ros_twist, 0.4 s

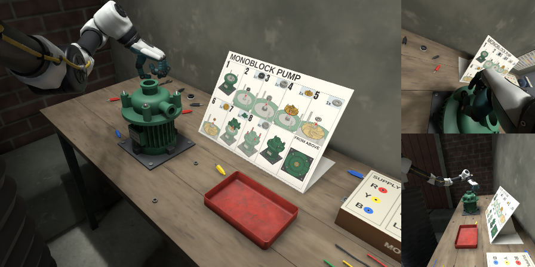R 584 -377 203, -9 1 -100, 14 -99 -3, 9, tips 18 30 106, 18 64 108, 6 44 74, -10 40 66, -21 39 59. Base. Camera -301 -446 592, 82 -7 -57, -10 -100 -1

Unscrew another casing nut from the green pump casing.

twist: {linear: {x: 0.000, y: -0.002, z: -0.024}, angular: {x: 0.00, y: 0.00, z: 0.00}}
gripper: {position: 0.009}
thumb: {thumb_x: 0.000, thumb_y: 0.000, thumb_z: 0.000}
index: {index_x: 0.000, index_y: 0.000, index_z: 0.000}
middle: {middle_x: 0.000, middle_y: 0.000, middle_z: 0.000}
ring: {ring_x: 0.000, ring_y: 0.000, ring_z: 0.000}
little: {little_x: 0.000, little_y: 0.000, little_z: 0.000}
cmd_vel: {linear: {x: 0.000, y: 0.000}, angular: {z: 0.000}}
